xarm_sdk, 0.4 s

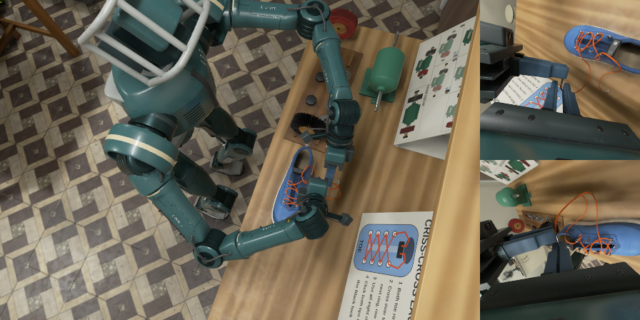R 488 -110 213, -6 67 -74, 7 -73 -68, 2. L 517 -94 219, 6 -60 -79, -7 79 -61, 11. Base. Camera 471 -415 1252, -19 28 -94, 94 32 -10
right.set_servo_cartesian([488.5, -109.9, 212.7, -137.4, -0.3, 5.3])
right.set_gripper_position(17)
left.set_servo_cartesian([516.8, -94.0, 218.9, -142.6, 0.6, -174.8])
left.set_gripper_position(86)
base.move(0.0, 0.0, 0.0)

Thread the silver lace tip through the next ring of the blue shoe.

right.set_servo_cartesian([488.4, -109.8, 212.9, -137.4, -0.4, 5.4])
right.set_gripper_position(0)
left.set_servo_cartesian([516.9, -96.5, 214.4, -142.1, 1.0, -174.8])
left.set_gripper_position(1)
base.move(0.1, 0.0, 0.0)
